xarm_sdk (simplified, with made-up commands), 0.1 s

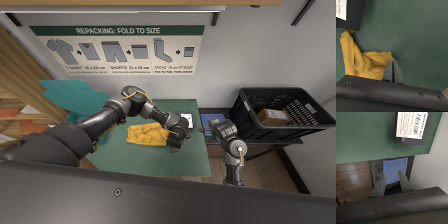R 466 -225 140, 47 -4 -88, 83 36 42, 35. L 380 1 45, 23 5 -97, -95 -19 -24, 2. Base. Head 6 54. Camera 123 7 769, 58 6 -81, 10 -99 0
right.set_servo_cartesian([466.2, -225.2, 140.4, 154.3, 11.5, 107.6])
right.set_gripper_position(267)
left.set_servo_cartesian([379.7, 1.4, 45.3, -166.2, -0.1, -78.6])
left.set_gripper_position(19)
base.move(0.0, 0.0, 0.0)
head.move(5.8, 54.5)

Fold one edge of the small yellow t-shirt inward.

right.set_servo_cartesian([466.0, -225.2, 140.4, 154.3, 11.5, 107.6])
left.set_servo_cartesian([377.4, 2.0, 44.4, -166.4, -0.1, -78.6])
left.set_gripper_position(0)
head.move(5.9, 54.4)
